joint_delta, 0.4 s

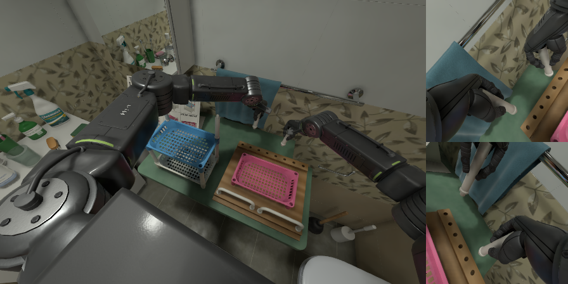R joints 73 19 -88 64 61 -45 26, 663 -41 185, 1 0 -100, 89 46 1, 9, tips 13 29 104, 20 49 105, 5 52 105, -8 33 49, -18 33 44. L joints 84 29 -96 77 60 -51 47, 658 106 238, 0 0 -100, -98 22 0, 10, tips 12 -28 104, 20 -51 105, 6 -51 105, -9 -36 47, -18 -35 43. Torso joints 844. Base. Head 28 52. Camera 122 36 707, 54 29 -79, 48 -88 0

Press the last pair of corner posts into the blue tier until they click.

R593539535627566387490491t501521491i498490496m500489495r500501499l500501499 L551587524605559461437490t504480492i498511496m499507497r500501500l501501501 B500500500
